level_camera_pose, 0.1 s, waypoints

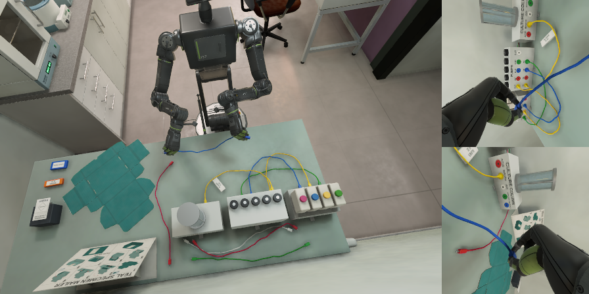R -356 988 439, -67 72 -18, 26 -1 -97, 2, tips 15 35 123, 16 58 125, 7 45 63, -10 43 56, -22 42 51. L 60 956 498, 69 70 -19, 27 -1 96, 1, tips 14 -37 124, 16 -59 126, 7 -45 63, -10 -43 56, -22 -42 50. Base. Camera 1175, -7 91 42, 100 7 0
R411747360433572482526499403002t500500500i500500500m500500500r500500500l500500500 L515739374569570481527499596001t500500500i500500500m500500500r500500500l500500500 B500500500

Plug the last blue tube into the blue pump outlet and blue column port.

R415748363436572472540499408000t501509497i501490497 L516737378566571473539499592001t504487496i503513496l501500500 B501500500
